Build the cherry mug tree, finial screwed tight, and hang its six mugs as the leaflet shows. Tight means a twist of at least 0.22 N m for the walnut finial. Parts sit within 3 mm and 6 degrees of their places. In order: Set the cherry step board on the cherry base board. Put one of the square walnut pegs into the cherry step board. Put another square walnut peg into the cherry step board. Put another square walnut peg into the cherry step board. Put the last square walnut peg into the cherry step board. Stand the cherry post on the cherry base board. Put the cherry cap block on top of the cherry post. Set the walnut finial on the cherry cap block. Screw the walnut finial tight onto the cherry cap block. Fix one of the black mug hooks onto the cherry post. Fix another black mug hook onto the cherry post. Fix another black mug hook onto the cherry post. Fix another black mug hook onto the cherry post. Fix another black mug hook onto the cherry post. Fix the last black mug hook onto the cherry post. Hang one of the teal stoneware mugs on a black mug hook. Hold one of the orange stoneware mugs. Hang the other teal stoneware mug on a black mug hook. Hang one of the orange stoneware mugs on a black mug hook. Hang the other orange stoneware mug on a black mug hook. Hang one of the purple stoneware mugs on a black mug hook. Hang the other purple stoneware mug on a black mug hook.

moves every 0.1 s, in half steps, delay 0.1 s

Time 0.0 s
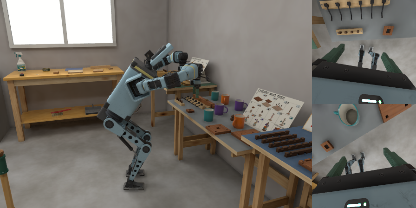C517 R578627694500600500502500400110e527585637 L563615797501600500503500400110e528577864

hold
R500496500 L500496500
R500486500e506510499 L500488500e508508498
R500474500e509510500 L500476500e513508499
R500468500e507498501 L500466500e510498498
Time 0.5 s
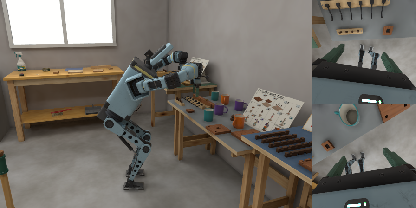C517 R578624694500600500502500400110e528586637 L563612797501600500503500400110e529578863

R500458500499500498500e504486503 L500458500e506486495
R499448498e505484506 L497448499e506480493
R500446500e505480506 L499446498501500497500e505476491
R500454500e503476507 L502454499e504474494
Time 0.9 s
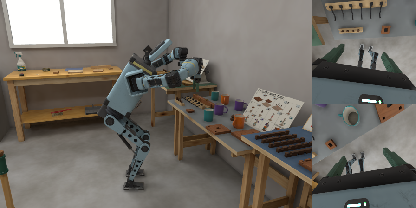C517 R578613694501600500502500400110e529582638 L563601797502600500503500400110e530573862

R500460500e503474505 L500460500e500472496
R500462500e500474504 L500462500e500472496
R500460500e500474504 L500460500e500474496
R502460499e500472504 L500460500e500472496
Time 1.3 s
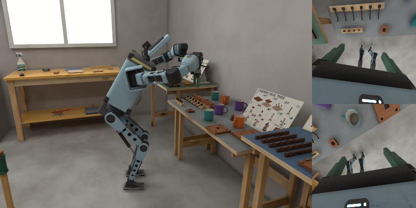C517 R578604694501600500502500400110e530576639 L563592797502600500503500400110e530567861

R500458500499500498500e500470504 L498460501e498470496
R500460500e498470505 L500460500e498468496
R500456500e498466505 L500456500e497466495
R500458500e498466505 L499458498e497466495
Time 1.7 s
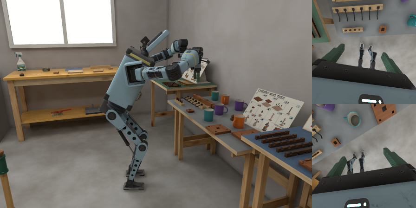C517 R578594694502600499502499400110e529569640 L563583797502600500503500400110e530560859

R500462500e498470505 L500464500e496468497
R500466500e496474506 L500468500e495472498
R500460500e494468507 L500460500e494468496
R500456500e493464508 L500456500e492464493
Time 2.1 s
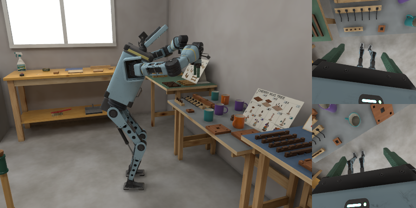C517 R578586694501600500502500400110e529562642 L563574797502600500503500400110e529553858

R500458500e494464510 L500458500e492464493
R500468500e494472510 L500468500e492472493
R500476500e492480511 L500476500e492480493
R503484501e490482511 L502482499e489480494
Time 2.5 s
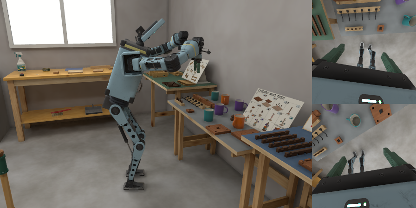C517 R578578694501600500502500400110e527556644 L563566797502600500503500400110e527547856

R502498499501500502500e495496509 L502496499499500503500e493492494
R502506499 L502506499
hold
R500494500500500500500
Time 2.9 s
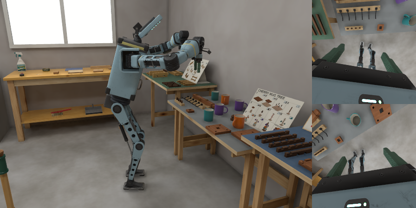C517 R579579694500600500502500400110e527556645 L563567797500600500503500400110e526546856

hold
hold
B501499500
B505497499
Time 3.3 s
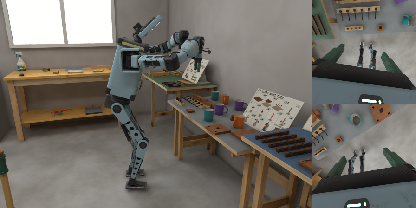C517 R578578694500600500502500400110e527556645 L563566797501600500503500400110e527546856

L502498499 B509493497
B514488495
B520484493
B525481492
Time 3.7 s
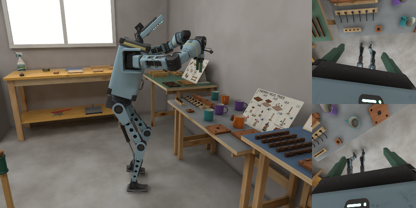C517 R583578687500600500501500400110e531556640 L570566791501600499502499400110e534546850

B528478491
B532475489
B536472488
B539470487
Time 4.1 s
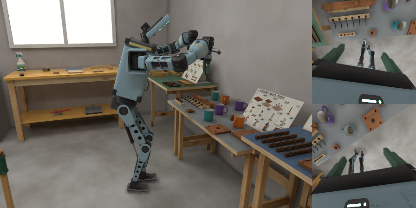C517 R595578672500600500498500400110e542555626 L585566777501600499498499400110e551546837

B541467486
B544465485
B546464485
B547463485
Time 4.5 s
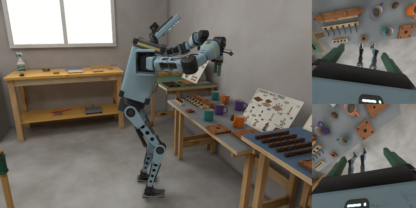C517 R611578651500600500493500400110e555555607 L606566755501600499494500400110e574546817

B548462484
L500500500 B548461484
B549461484
B548462484
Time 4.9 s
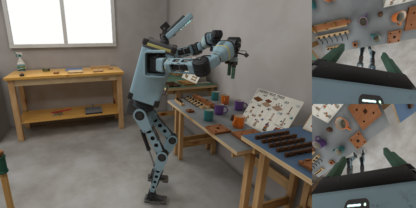C517 R628578626500600500488500401110e570555585 L627566731501600499489500401110e599546794

B547463484
B545464485
B543466486
B540468486
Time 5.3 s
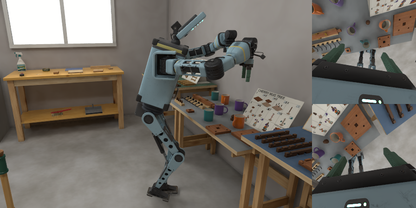C517 R642578602500600500484500401110e582555564 L647566706501600499484500401110e621546771

B538470487
B535473489
B531476490
B526479491
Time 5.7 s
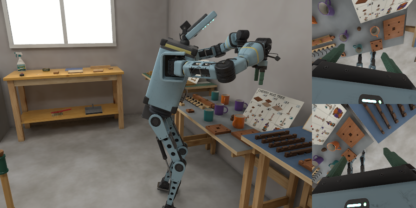C517 R653578583500600500480500402110e591555547 L661567687501600500481500402110e637546753

B522483493
B517487494
B513490496
B508494497
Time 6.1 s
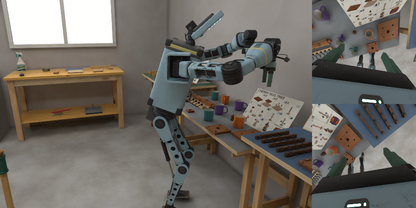C517 R657578573500600500478500402110e595555539 L668566677501600499479500402110e646546743

hold
hold
hold
hold
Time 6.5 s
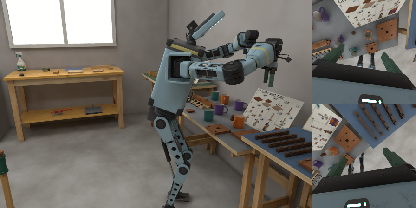C517 R657578573500600500478500402110e596555538 L668566677501600499479500402110e646546742

hold
hold
hold
hold
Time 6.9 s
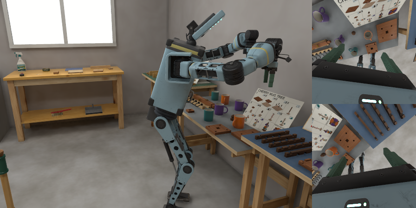C517 R658578572500600500478500402110e596555538 L668566676501600499479500402110e646546742

R501522513500496500460e496496497 L489522494500508500460e498496510
R503550525500492500460e493492494 L479550488500516500500e493492519
R504576538500486500460e496492497 L466578483500522500500e492490521
R507592548500482500460e504508505 L457594478500528500500e496506515
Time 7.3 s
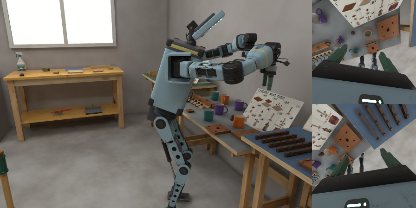C517 R658588577500600500484500401079e595554537 L664576674501600500469500405081e645544745

R507604552500482500460e514534511 L452606478501532502500e504536505
R510604553502482499460e519546517 L453606476498534501500e507550497
R510604553502480499460e519548522 L453606476498534501500e507554492
R510602553500480500464e522548527 L451604477500532500500e507552486
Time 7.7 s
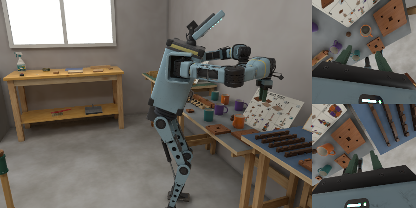C517 R660611589500600500499500400022e599563541 L653600669501600500446500416070e646554745

R510604553500482500500e522556532 L451604477500532500500
R510606553502482499500e519560535 L453606476500532500500
R510602553502482499500 L453604476498532501500e500570476
R510602553500482500500 L453606476498534501500
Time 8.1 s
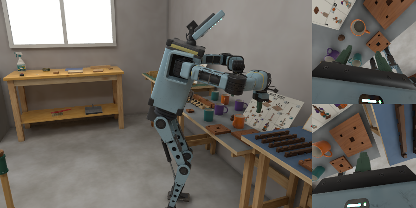C517 R662634601500600500513500401000e604575549 L643623663501600500427500432070e647567740

R508606554499482498500 L452606478500534500500
R510602553501482497500 L453604476500532500500
R506600546500482500500 L453606476500532500500
R505592539500486500500 L454604477500532500500e489554463
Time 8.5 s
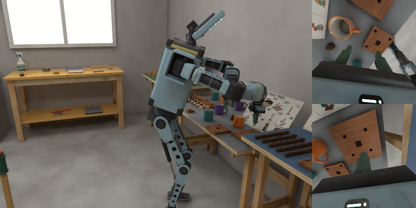C517 R664657612499600500527500404000e607587561 L633647658500600500412500453070e646581733

R503578525501492497500 L457598478500528500500e487548464
R502558510501496497500 L465590481498524501500e486546469
R501532502 L479576488498514501500
L492560497500506500500
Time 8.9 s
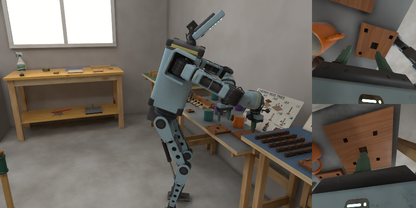C517 R664670615500600500531500405000e608593567 L625667654499600500405500469070e643592726

L500534500
hold
R499500498
hold
hold
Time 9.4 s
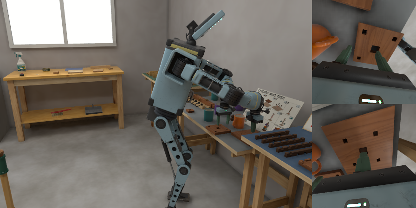C517 R664670615500600500531500405000e607593567 L625672654500600500405500470070e642594725

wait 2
L502516499
L504534500499498498500
L504540500
L502536499
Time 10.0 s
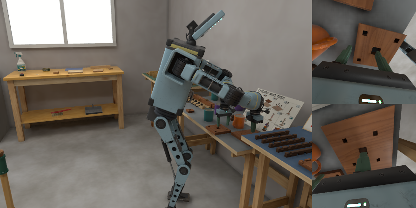C517 R664670615500600500531500405000e607593567 L626676654500600500405500469070e640597725

L500526500
L498516501
L500508500
hold
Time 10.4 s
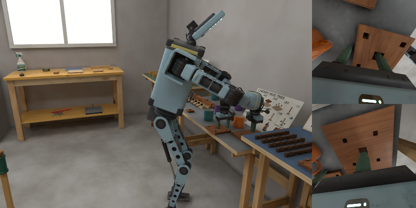C517 R664670615500600500531500405000e607593567 L626681654500600500405500469070e639599724

hold
L500500500500500500460
L500500500500500500460
L500500500500500500460
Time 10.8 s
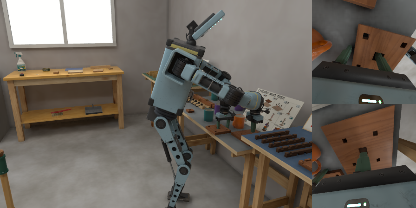C517 R664670615500600500531500405000e607593567 L626682654500600500405500469059e639599724

L500500500500500500460
L500500500500500500490
L500500500500500500490
L500500500500500500490
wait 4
R501512502 L500490500
R499522503 L500478500
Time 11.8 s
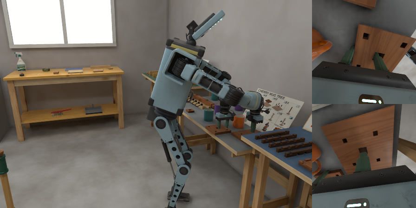C517 R664670615500600500531500405000e607593567 L626681654501600500405501469054e639599724

R499526503 L502464499
R499524503 L501456502e513474505
R499520503 L498460501e512476503
R500514500 L500472500e507484501
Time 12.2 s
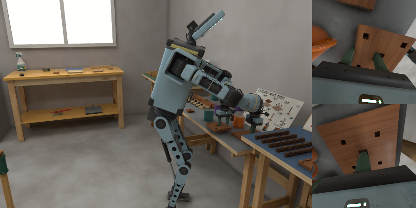C517 R664676616500600500531500405000e607596569 L626674654501600500405501469054e642594725

R500516500 L500486500
R500516500
R500512500
R500502500
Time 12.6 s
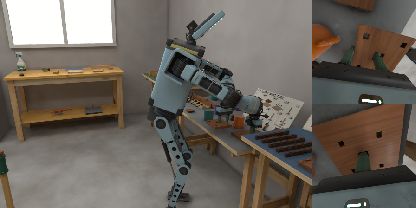C517 R664679616500600500531500405000e607597570 L626671654501600500405501469054e642593726

hold
hold
hold
R494500510
R489500519e504496505
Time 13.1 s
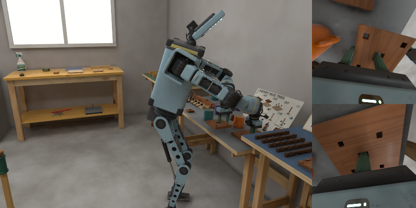C517 R664679616500600500531500405000e607598570 L626671654501600500405501469054e642593726

R486500522
R483500526501500502500
R481502529
R480502532 L500498500
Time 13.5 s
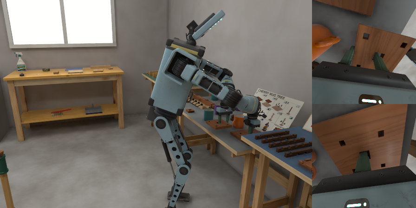C517 R662679619500600499530499405000e607597571 L626671654501600500405501469054e642593725

R480502532
R481502529
R486502522
hold
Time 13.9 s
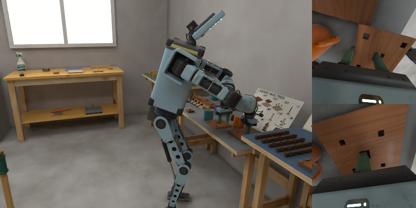C517 R659679624500600499530499405000e607598572 L626671654501600500405501469054e642593725

hold
hold
hold
R500474500
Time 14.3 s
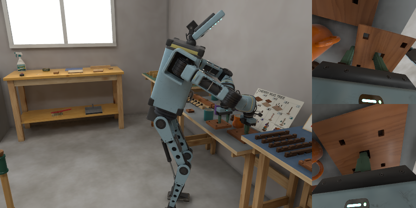C517 R658679625500600500530500405000e607598572 L626671654501600500405501469054e642593725

R496448491 L501498497
R480444463 L512494479
R456458435e472472418 L526492457
R445462416 L542488434
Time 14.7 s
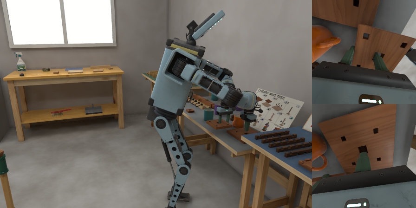C517 R655670620500600500530500405000e604593561 L628670651501600500405501469054e642593721

R439464407 L553482415
R436464406 L558480408498502501500
R436464406 L558482408
R437464408e427462420 L556488421
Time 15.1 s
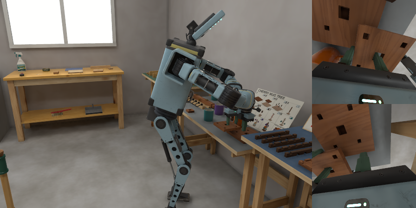C517 R641661600500600500530500405000e590587540 L640667633500600500405500470054e641591704

R439464412e424458428 L552496436
R450472426 L546512467
R465480448 L537526494
R482490475 L522520505
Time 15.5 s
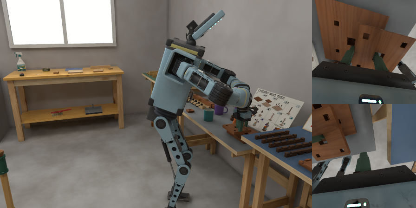C517 R629654582500600500530500405000e576580527 L650668622500600500405500470054e637591694

R495496494
hold
hold
hold
hold
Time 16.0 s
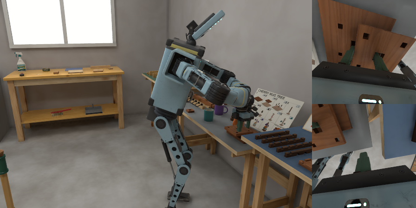C517 R628654580500600500530500405000e575579527 L652670622500600500405500470054e637592694

hold
L512502503
L526504508
L539506513
L549508515
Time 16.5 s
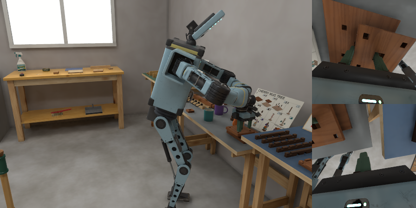C517 R628654580500600500530500405000e575579527 L657671624500600500405500470054e637592694

L552510516
L550510516e500496491
L539512513
L526514508
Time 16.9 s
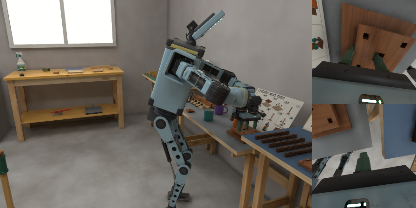C517 R628654580500600500530500405000e575579527 L668673627500600500405500470054e637592693

L512514503500498500500
L504512500
hold
hold
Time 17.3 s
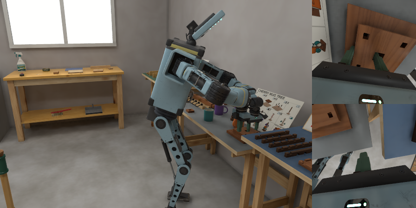C517 R628654580500600500530500405000e575579527 L669676628500600500405500469054e635593691

hold
L500500500
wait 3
L498500501500500500512
hold
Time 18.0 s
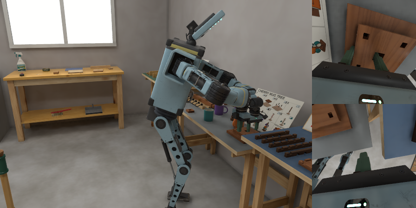C517 R628654580500600500530500405000e575579527 L669676627500600500405500469059e635593691

hold
hold
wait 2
L500488500
L500472500
